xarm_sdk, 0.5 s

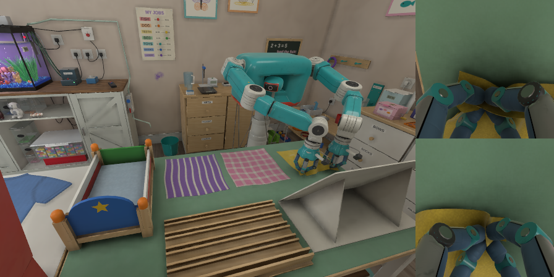R 564 -96 12, 0 -1 -100, -71 -71 0, 5, tips 0 -8 121, 11 0 122, 0 10 121, -8 0 121. L 567 60 13, 1 0 -100, 70 -71 1, 3, tips 0 9 119, 9 0 119, 0 -8 122, -10 0 121. Base. Camera 1100 -691 546, -84 23 -50, 25 97 3
right.set_servo_cartesian([564.2, -95.7, 12.1, 179.8, -0.4, -45.1])
right.set_gripper_position(33)
right.move_thumb(0.0, -7.8, 121.2)
right.move_index(10.5, 0.0, 121.5)
right.move_middle(0.0, 10.5, 121.3)
right.move_ring(-7.6, 0.0, 120.8)
left.set_servo_cartesian([567.1, 60.1, 13.2, 179.5, -0.6, 44.5])
left.set_gripper_position(20)
left.move_thumb(0.0, 8.5, 119.3)
left.move_index(8.8, 0.0, 119.1)
left.move_middle(0.0, -7.9, 121.5)
left.move_ring(-10.0, 0.0, 120.6)
base.move(0.0, 0.0, 0.0)

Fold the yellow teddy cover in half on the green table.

right.set_servo_cartesian([569.3, -102.0, 12.0, 179.8, -0.4, -45.2])
right.set_gripper_position(485)
right.move_thumb(0.0, -43.2, 122.5)
right.move_index(43.0, 0.0, 122.9)
right.move_middle(0.0, 42.4, 123.1)
right.move_ring(-42.2, 0.0, 123.1)
left.set_servo_cartesian([572.9, 62.9, 13.7, 179.4, -0.5, 44.5])
left.set_gripper_position(479)
left.move_thumb(0.0, 42.4, 122.9)
left.move_index(42.3, 0.0, 123.2)
left.move_middle(0.0, -43.2, 122.6)
left.move_ring(-42.7, 0.0, 122.9)
